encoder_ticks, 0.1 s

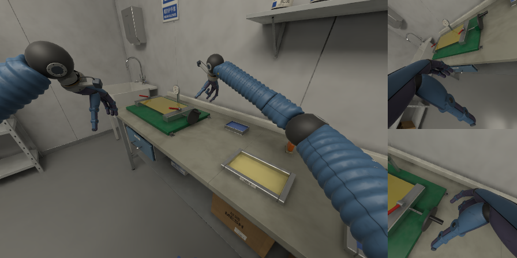R joints 98 18 -63 62 -124 88 -85, 1024 -62 231, 14 50 -85, 67 -68 -29, 71, tips 15 -20 141, 23 102 143, 5 31 67, -10 102 137. L joints 87 62 -47 121 70 -98 49, 653 343 253, 0 0 -100, -100 0 0, 116, tips 15 27 139, 23 -111 142, 6 -111 142, -10 -112 137. Torso joints 224. Camera 163 2 488, 87 -1 -49, -1 -100 0
3165,2250,1333,2749,632,3054,1080,71,15,-20,141,23,102,143,5,31,67,-10,102,137,3036,2752,1513,3423,2847,931,2607,116,15,27,139,23,-111,142,6,-111,142,-10,-112,137,224

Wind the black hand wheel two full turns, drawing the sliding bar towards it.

3172,2247,1336,2744,633,3060,1075,75,14,-23,141,23,102,143,5,31,67,-10,102,137,3036,2751,1513,3423,2847,931,2607,116,15,27,139,23,-111,142,6,-111,142,-10,-112,137,224
